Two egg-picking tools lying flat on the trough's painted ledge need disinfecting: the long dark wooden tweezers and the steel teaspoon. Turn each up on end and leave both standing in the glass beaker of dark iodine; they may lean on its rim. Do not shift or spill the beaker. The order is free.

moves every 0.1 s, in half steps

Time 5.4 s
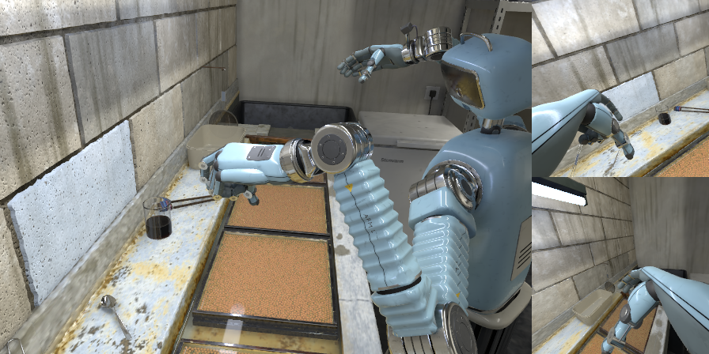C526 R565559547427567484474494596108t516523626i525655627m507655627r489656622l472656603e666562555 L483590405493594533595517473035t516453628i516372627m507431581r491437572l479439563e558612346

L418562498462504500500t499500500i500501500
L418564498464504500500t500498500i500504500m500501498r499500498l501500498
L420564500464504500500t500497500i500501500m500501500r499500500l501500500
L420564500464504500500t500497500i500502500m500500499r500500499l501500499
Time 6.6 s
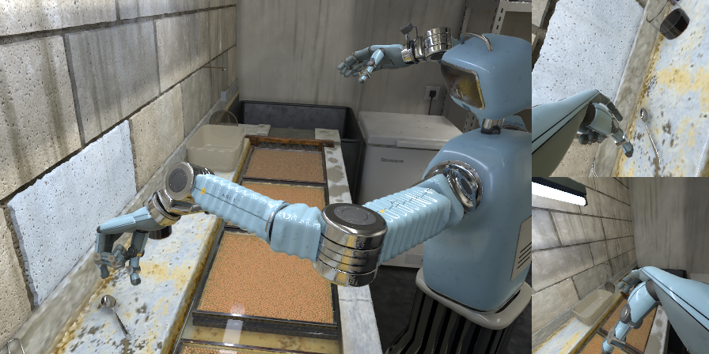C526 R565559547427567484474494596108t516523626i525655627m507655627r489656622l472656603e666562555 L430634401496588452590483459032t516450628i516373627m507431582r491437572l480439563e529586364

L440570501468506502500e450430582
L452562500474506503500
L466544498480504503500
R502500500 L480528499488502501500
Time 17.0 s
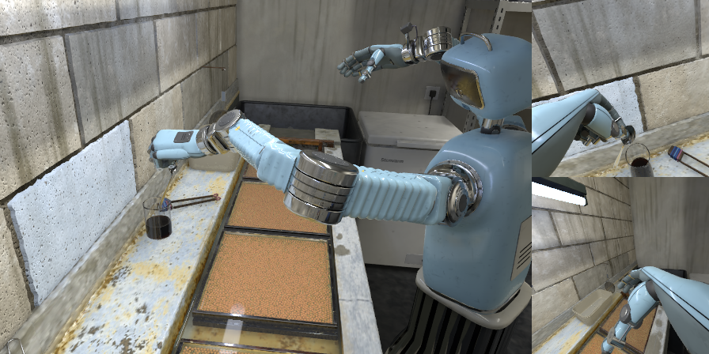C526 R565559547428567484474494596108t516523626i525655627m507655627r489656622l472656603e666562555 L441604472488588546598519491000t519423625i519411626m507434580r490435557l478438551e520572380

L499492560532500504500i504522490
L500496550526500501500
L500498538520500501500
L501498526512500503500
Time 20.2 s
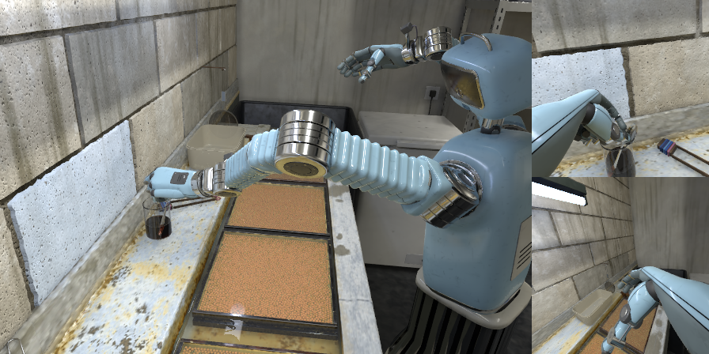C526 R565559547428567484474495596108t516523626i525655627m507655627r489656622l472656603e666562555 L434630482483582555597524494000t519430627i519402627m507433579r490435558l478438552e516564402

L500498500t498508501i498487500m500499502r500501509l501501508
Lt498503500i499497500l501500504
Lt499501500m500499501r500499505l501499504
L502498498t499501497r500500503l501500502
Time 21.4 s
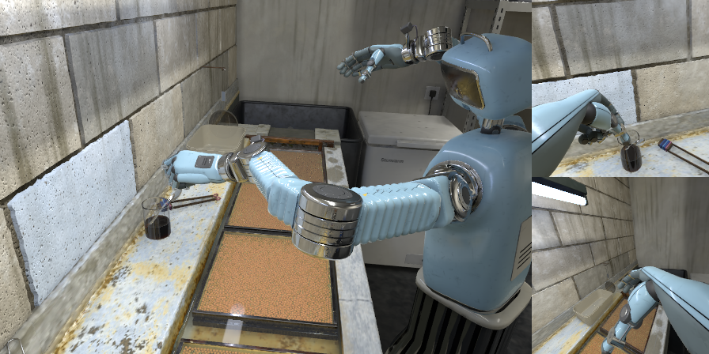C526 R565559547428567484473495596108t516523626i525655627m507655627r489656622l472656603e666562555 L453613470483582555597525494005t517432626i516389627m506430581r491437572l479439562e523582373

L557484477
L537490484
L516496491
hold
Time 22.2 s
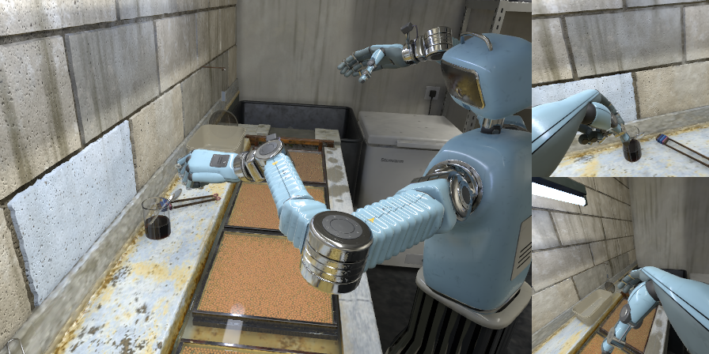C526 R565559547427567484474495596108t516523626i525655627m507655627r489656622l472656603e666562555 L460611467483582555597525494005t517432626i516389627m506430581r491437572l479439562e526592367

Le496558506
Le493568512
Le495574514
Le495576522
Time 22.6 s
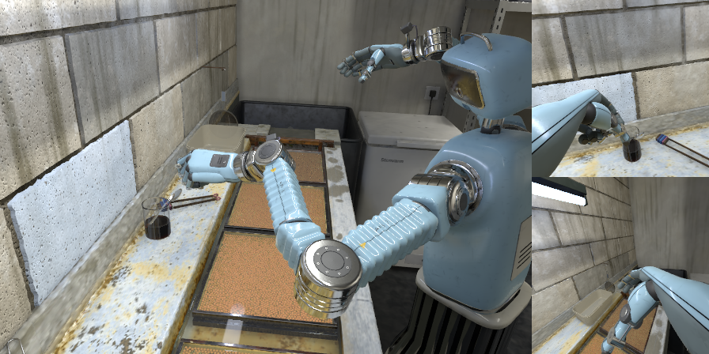C526 R565559547428567484474495596108t516523626i525655627m507655627r489656622l472656603e666562555 L460611467483582555597525493005t517432626i516389627m506430581r491437572l479439562e525606369

Le497578528
Le499566528
L502500502
hold
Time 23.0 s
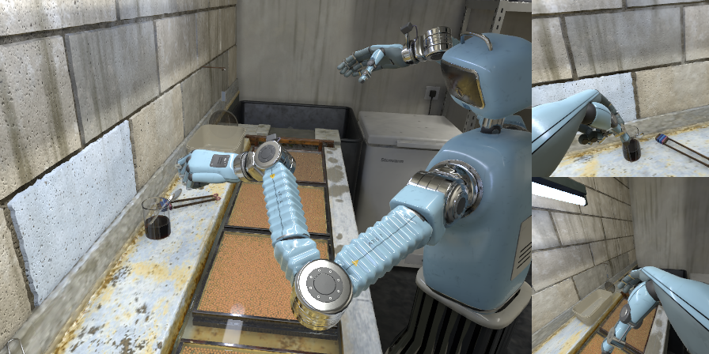C526 R565559547428567484474495596108t516523626i525655627m507655627r489656622l472656603e666562555 L460612468483582555597524493005t517432626i516389627m506430581r491437572l479439562e524619374

Lt500501500
hold
hold
L498502506496504500500t499512501i500489500
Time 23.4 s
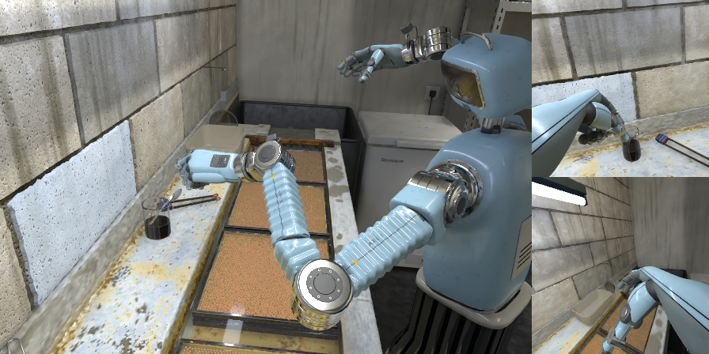C526 R565559547428567484474495596108t516523626i525655627m507655627r489656622l472656603e666562555 L460612468483582555597524493006t518432626i516389627m506430581r491437572l479439562e524618374

L493506516490506502500t500522501i500477500
L489508527484508503500t499521501
L486512535478512505500t499515500
L482516541472514507500
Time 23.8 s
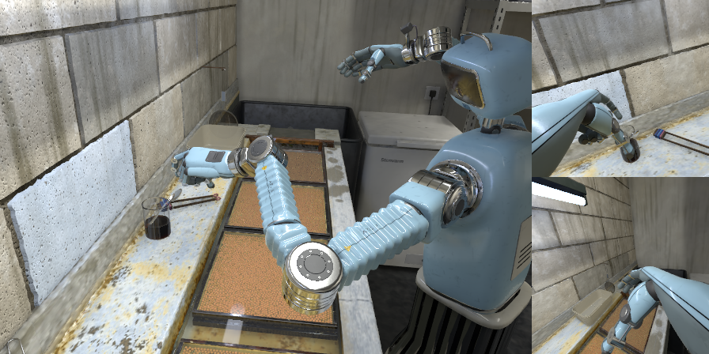C526 R565559547427567484474494596108t516523626i525655627m507655627r489656622l472656603e666562555 L457615474485589543595525482037t517453628i516367627m506431582r491437572l479439562e520612377

L480518547470514507500t499503500
L480518549470514507500
L480518547470516507500
L480518547470516507500
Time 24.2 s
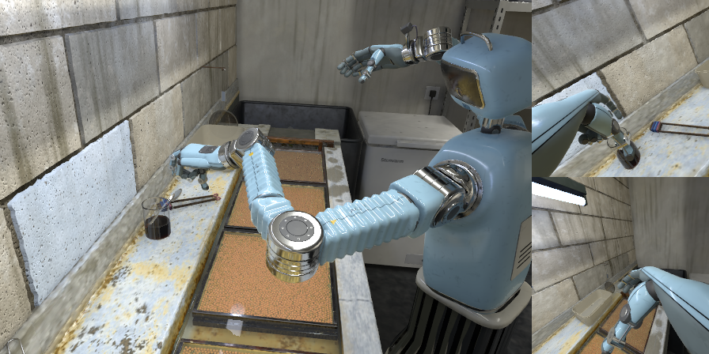C526 R565559547427567484474494596108t516523626i525655627m507655627r489656622l472656603e666562555 L452619483484596522591523465040t516455628i516367627m506431582r491437572l479439562e513603386

L480520549470516507500
L479522551468516506500
L481520551468516506500
L481520551470516507500
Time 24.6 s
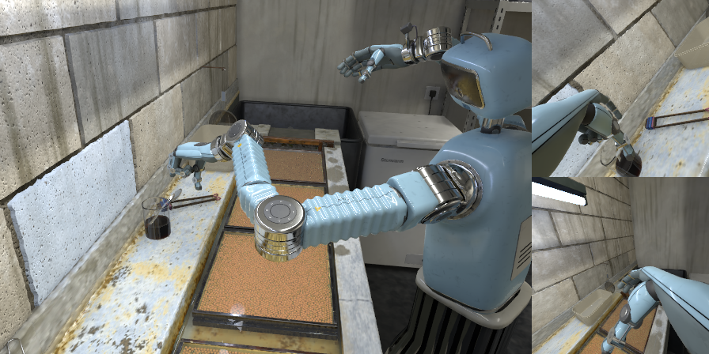C526 R565559547428567484474494596108t516523626i525655627m507655627r489656622l472656603e666562555 L447624493481598500585516450040t516455628i516367627m506431582r491437572l479439562e507604401

L482522549470516507500
L482524549470516507500
L482524549470516507500
L484526547470516509500
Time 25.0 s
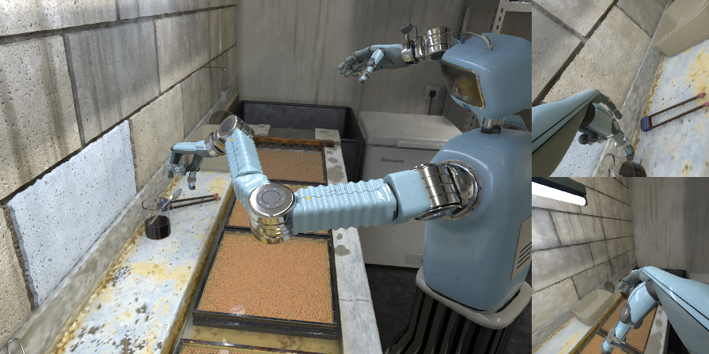C526 R565559547428567484474494596108t516523626i525655627m507655627r489656622l472656603e666562555 L442629503476595479578506437040t516455628i516367627m506431582r491437572l479439562e505605416

L484526547468516508500
L482528545468516506500
L482530543470516507500
L484536537470516509500
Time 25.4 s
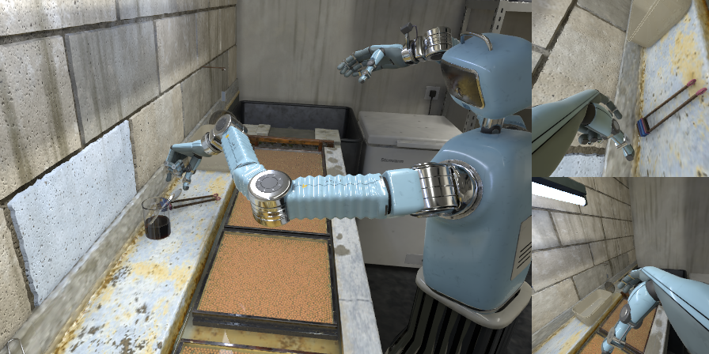C526 R565559547428567484474494596108t516523626i525655627m507655627r489656622l472656603e666562555 L438636511468586460570493429040t516455628i516367627m506431582r491437572l479439562e505605431

L484538531470516509500
L485538525472514507500
L487536517476514505500
L491530512484510503500
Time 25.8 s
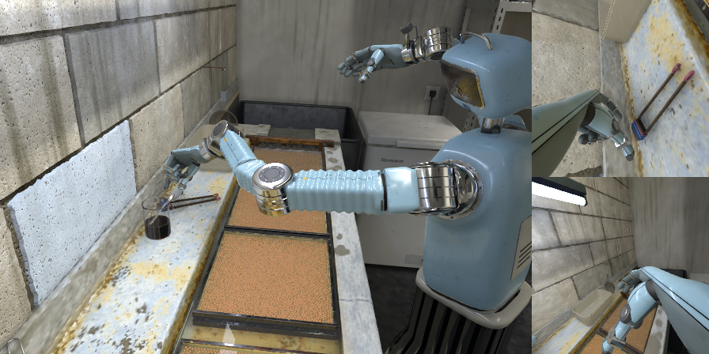C526 R565559547428567484474495596108t516523626i525655627m507655627r489656622l472656603e666562555 L434643515460575447563480425040t516455628i516367627m506431582r491437572l479439562e507605443

L494518508490506504500
L498508504
hold
hold
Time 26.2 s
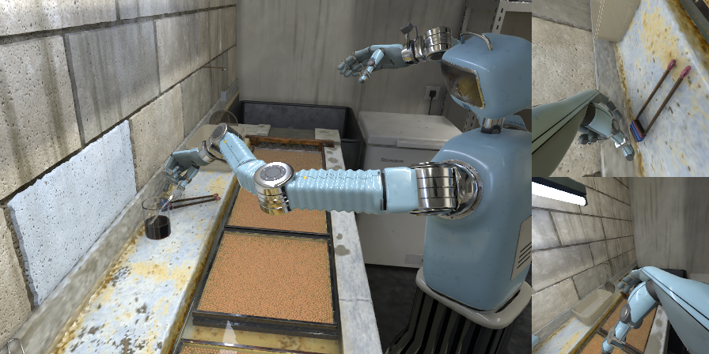C526 R565559547428567484474495596108t516523626i525655627m507655627r489656622l472656603e666562555 L433645516458573446561479424040t516455628i516367627m506431582r491437572l479439562e507606445

hold
L502514496
L502526492
L500530494
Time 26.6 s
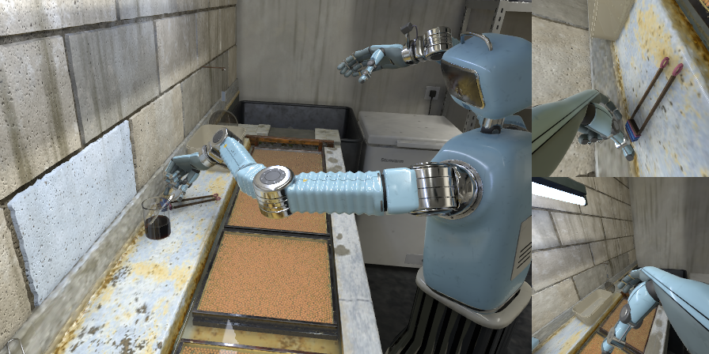C526 R565559547428567484474495596108t516523626i525655627m507655627r489656622l472656603e666562555 L433649515458573446561479424040t516455628i516367627m506431582r491437572l479439562e507607444

L500528496
L504524490
L509514482500498500500
L514506467500496500500
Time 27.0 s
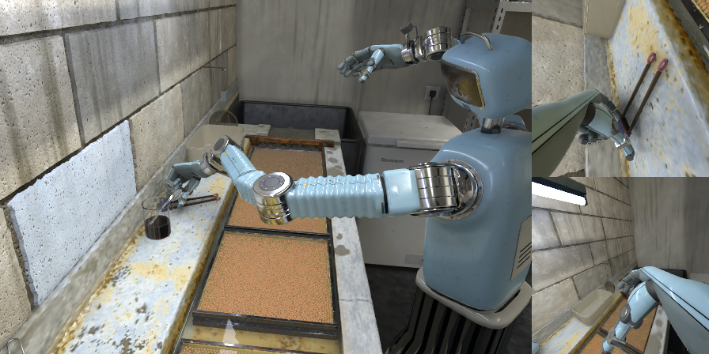C526 R565559547428567484474495596108t516523626i525655627m507655627r489656622l472656603e666562555 L435653512459573445562479425040t516455628i516367627m506431582r491437572l479439562e507610441

L520500457500492500500
L524498455500486500500e492496462
L528498457500480500500
L532498462498476498500
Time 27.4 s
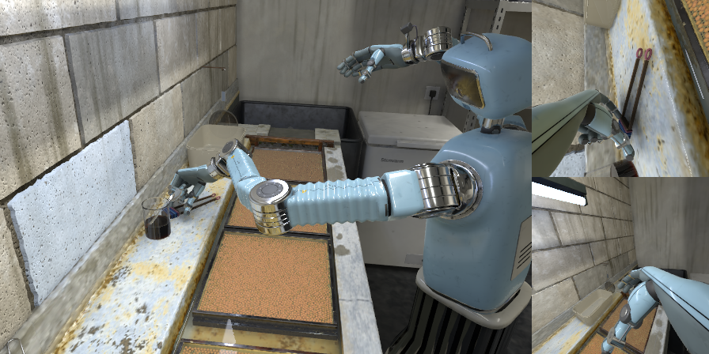C526 R565559547428567484473495596108t516523626i525655627m507655627r489656622l472656603e666562555 L440653502465573441571479432040t516455628i516367627m506431582r491437572l479439562e506610432

L536498464498474498500
L540498468500472500500
L541498472500472500500
L545500476498472498500
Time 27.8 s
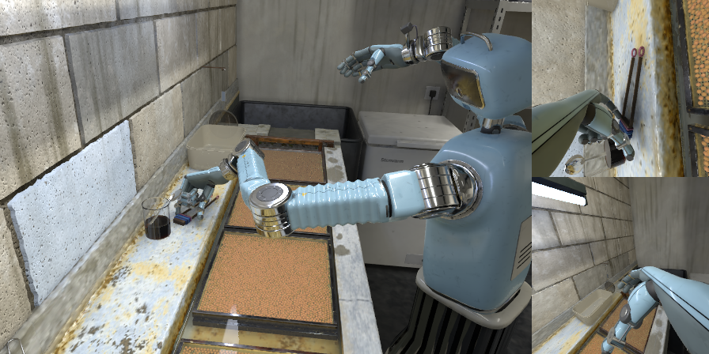C526 R565559547428567484474495596108t516523626i525655627m507655627r489656622l472656603e666562555 L450653495477573436583480448040t516455628i516367627m506431582r491437572l479439562e506612431

L547500478498472498500
L547500482498474498500
L545500486498476500500
L534500492498482500500
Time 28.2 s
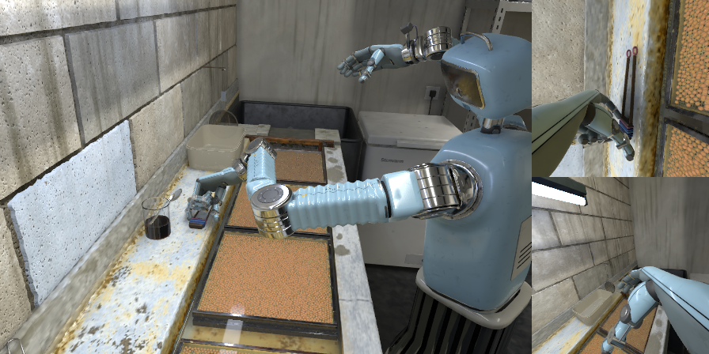C526 R565559547428567484474495596108t516523626i525655627m507655627r489656622l472656603e666562555 L460653491490573432591479464040t516455628i516367627m506431582r491437572l479439562e507614433

L524500495498488498500
L512498497500492498500
hold
L498490502
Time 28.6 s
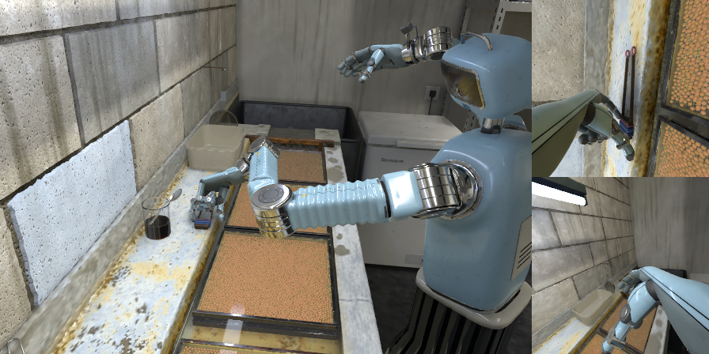C526 R565559547428567484474495596108t516523626i525655627m507655627r489656622l472656603e666562555 L462653491494573432592478468040t516455628i516367627m506431582r491437572l479439562e507614435

L494480502
L496470502
L498468500t500495500i500506500
L500478498506500500500
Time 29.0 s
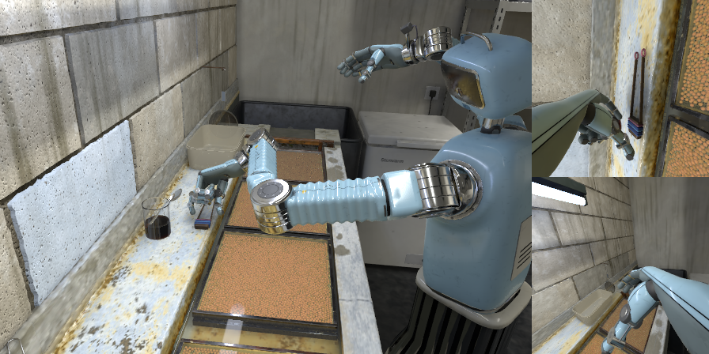C526 R565559547428567484474495596108t516523626i525655627m507655627r489656622l472656603e666562555 L461647491493573432592479468036t517453628i516369627m506431582r491437572l479439562e507612436

L500490496514496499500i500506500e495492482
L498498494520494497500t499500500i500501501
L498498496524494497500t499498500i500504500m501501498r500500498l501500498
L500496494530494497500t500497500i500501500m501500500r499500500l501500500
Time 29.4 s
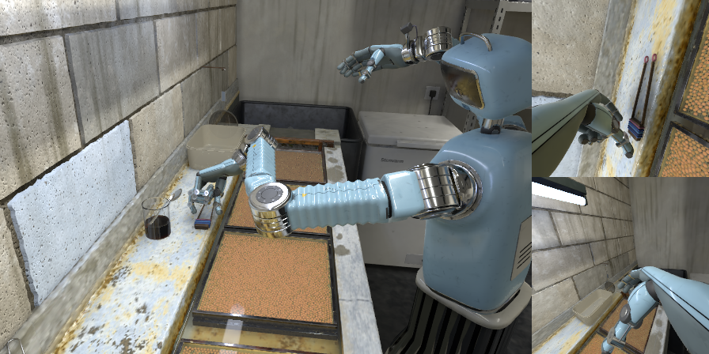C526 R565559547428567484474495596108t516523626i525655627m507655627r489656622l472656603e666562555 L461646491497584445593482468032t516451628i516374627m507431581r491437571l480439562e506611430

L500496492534492498500t500498500i500503500m500501499r500500499l501500499
L498498490534492496500t500498500i500499500m500500501r500500501l500500501
L498498492536492496500
L500498490536492496500
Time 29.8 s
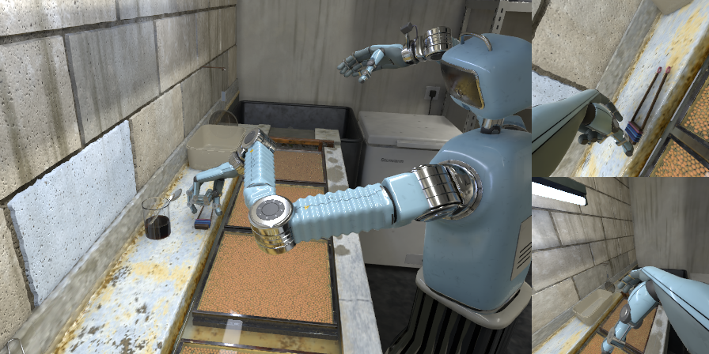C526 R565559547428567484473495596108t516523626i525655627m507655627r489656622l472656603e666562555 L461646490502596470595488470030t517449628i516374627m507430582r491437571l479439562e506614420

L500498490536490496500t499499500
L498500490536490496500m500501500
L498500490536492496500
L500500490536492498500
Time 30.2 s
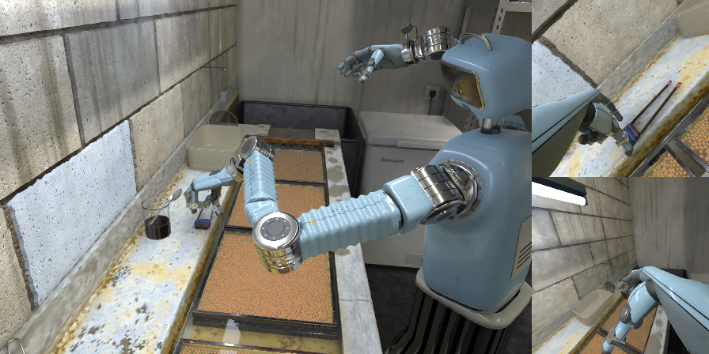C526 R565559547428567484473495596108t516523626i525655627m507655627r489656622l472656603e666562555 L461647490506600495596493473030t516449628i516374627m507431582r491437572l479439562e508617409

L500500492536492498500
L500502492536492496500
L500502490534490496500
L500504490534490496500
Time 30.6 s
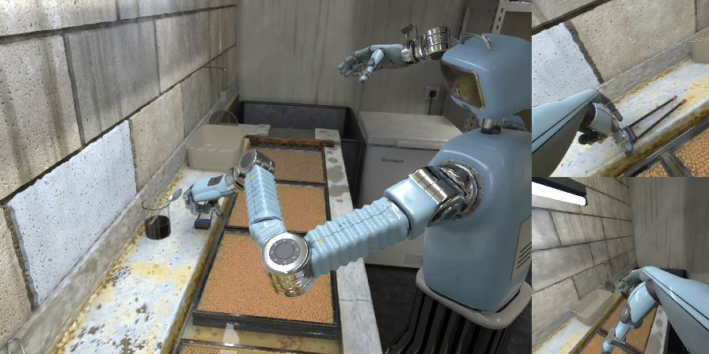C526 R565559547428567484473495596108t516523626i525655627m507655627r489656622l472656603e666562555 L461647489508596526598497480030t516449628i516374627m507431582r491437572l479439562e513622399

L500504492536492496500e526526457
L500504492536492498500
L500502490534492498500
L502504492530494497500
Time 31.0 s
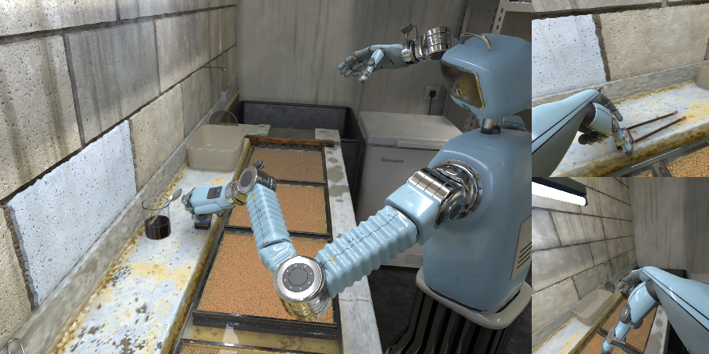C526 R565559547428567484473495596108t516523626i525655627m507655627r489656622l472656603e666562555 L461647488508585552599500485030t516449628i516374627m507431582r491437572l479439562e519629390

L500504494524494497500
L500502498520494497500
L502502498516496499500
L502502498510498500500
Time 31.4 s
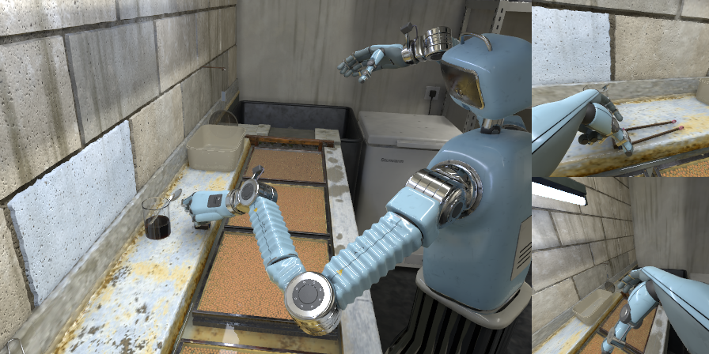C526 R565559547428567484474495596108t516523626i525655627m507655627r489656622l472656603e666562555 L462647488508577563599500488030t516449628i516374627m507431582r491437572l479439562e524635387

hold
hold
hold
L496508498500494500500
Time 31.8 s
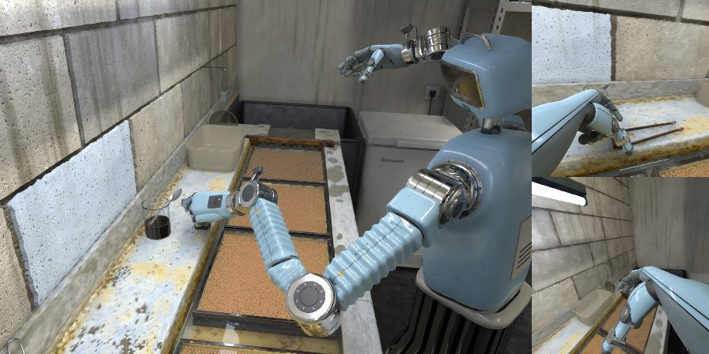C526 R565559547428567484474495596108t516523626i525655627m507655627r489656622l472656603e666562555 L461647488507576564599501489030t516449628i516374627m507431582r491437572l479439562e525636387

L492516498500490500500
L492524500500490498500
L494528500500490500500
L498526500
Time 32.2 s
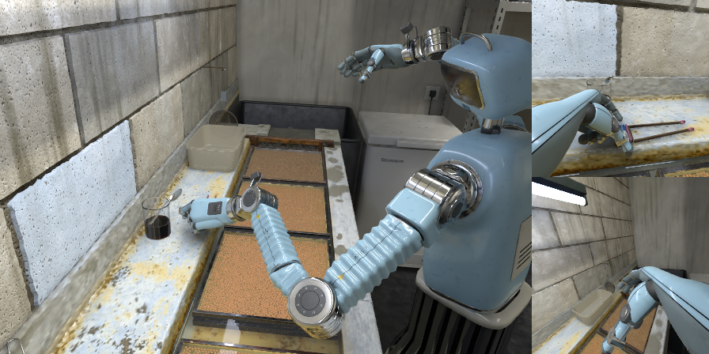C526 R565559547428567484474495596108t516523626i525655627m507655627r489656622l472656603e666562555 L460653488502576565600500496030t516449628i516374627m507431582r491437572l479439562e526640390

L500522498500498500500
L500512498
hold
hold
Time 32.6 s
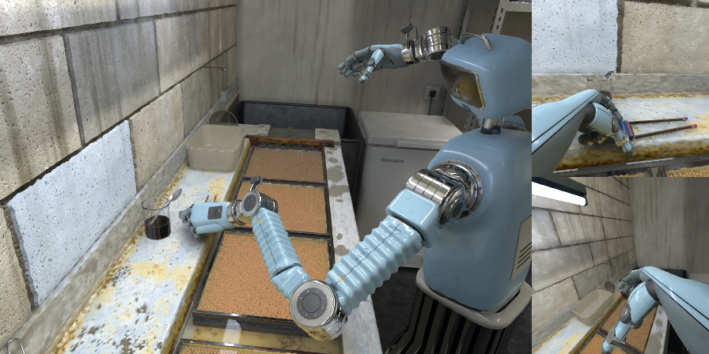C526 R565559547428567484474495596108t516523626i525655627m507655627r489656622l472656603e666562555 L459655488502576565600500497030t516449628i516374627m507431582r491437572l479439562e528642390

Lt500496500i500505500
hold
Lt500496499i500505500
Lt500496499i500505500
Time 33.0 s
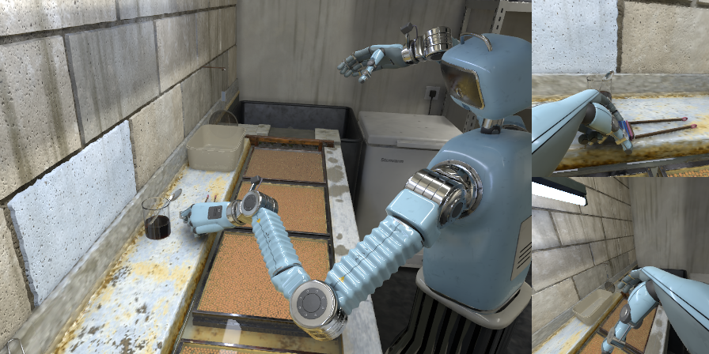C526 R565559547428567484474495596108t516523626i525655627m507655627r489656622l472656603e666562555 L459655488502576565600500497024t517445628i516379627m507431582r491437572l479439562e528642390

L500500500t499496499i500505500
Lt499495499i500505500
Lt499495499i500505500
Lt499495499i500505500
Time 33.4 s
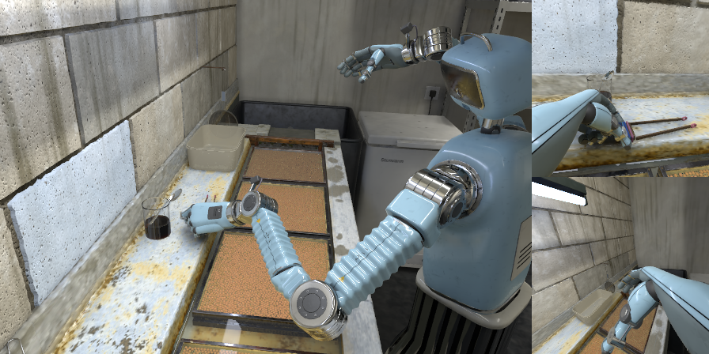C526 R565559547428567484474495596108t516523626i525655627m507655627r489656622l472656603e666562555 L459655488502576565600500497015t517439627i516384627m507431582r491437572l479439562e528642390

Lt499495499i500505500
Lt499496500i500505500m500501499r500500499
Lt500488499i502515498m500501496r500500497l501500497
Lt501480497i504525494r500501496
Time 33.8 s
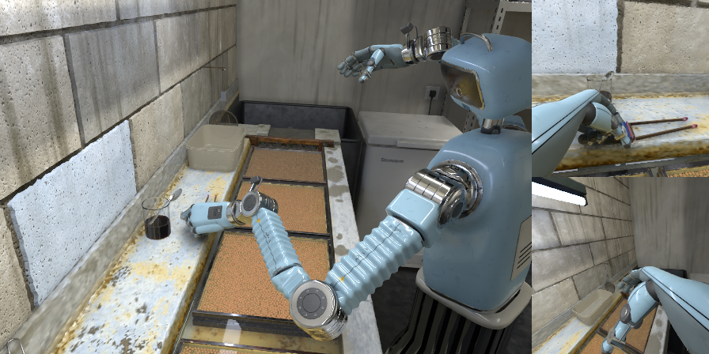C526 R565559547428567484474495596108t516523626i525655627m507655627r489656622l472656603e666562555 L459655488502576565600500497011t517436627i516387627m507431581r491437570l479439561e528642390

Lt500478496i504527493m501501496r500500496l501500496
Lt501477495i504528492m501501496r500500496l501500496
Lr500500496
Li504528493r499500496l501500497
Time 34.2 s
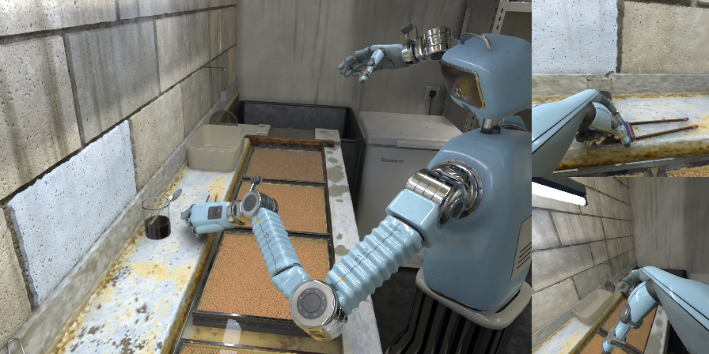C526 R565559547428567484474495596108t516523626i525655627m507655627r489656622l472656603e666562555 L459655488502576565600500497009t517435627i517387627m507431580r491438565l480439557e528642390

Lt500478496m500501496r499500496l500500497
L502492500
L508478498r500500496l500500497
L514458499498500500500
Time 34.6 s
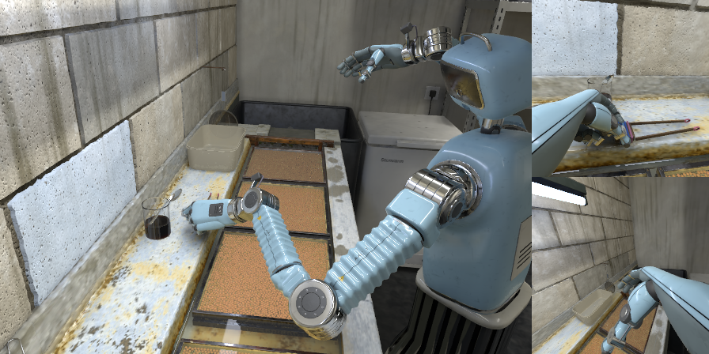C526 R565559547428567484474495596108t516523626i525655627m507655627r489656622l472656603e666562555 L461652487502577564600500497009t517435627i518387627m506431579r491438561l479439553e527641390

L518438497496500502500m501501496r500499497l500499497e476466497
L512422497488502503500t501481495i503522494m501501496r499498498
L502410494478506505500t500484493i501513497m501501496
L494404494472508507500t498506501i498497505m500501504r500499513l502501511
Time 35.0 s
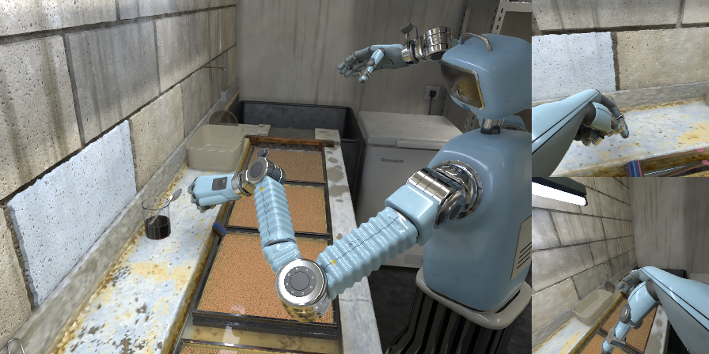C526 R565559547427567484474495596108t516523626i525655627m507655627r489656622l472656603e666562555 L462637486501582557600502495000t519419625i522409623m506432578r490437559l478438551e520631391

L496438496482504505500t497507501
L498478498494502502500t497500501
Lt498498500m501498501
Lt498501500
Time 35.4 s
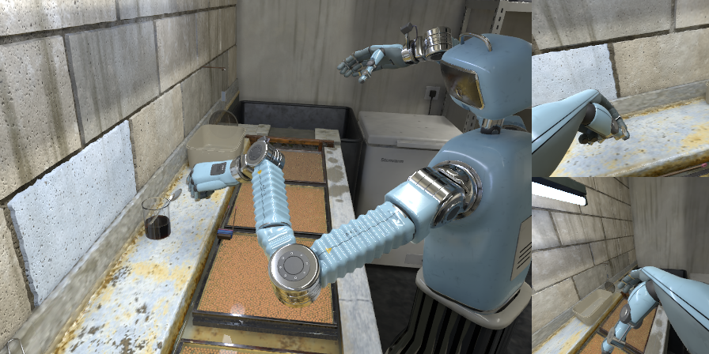C526 R565559547428567484474495596108t516523626i525655627m507655627r489656622l472656603e666562555 L461629485500587550600504492000t518422627i519406627m507430581r491437572l480439562e515624392

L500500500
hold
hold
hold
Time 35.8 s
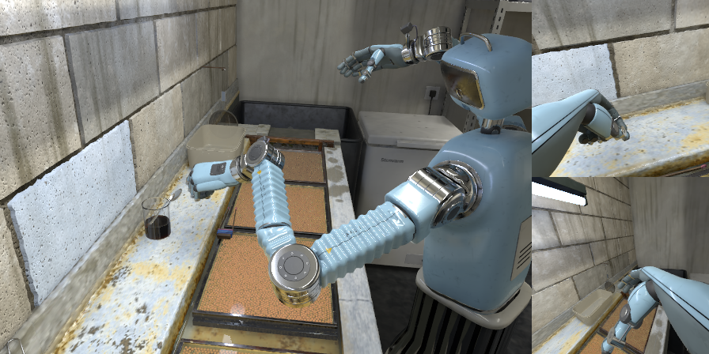C526 R565559547428567484474495596108t516523626i525655627m507655627r489656622l472656603e666562555 L461629485500587550600504492000t518424626i519406627m507431581r491437572l480439562e515624392

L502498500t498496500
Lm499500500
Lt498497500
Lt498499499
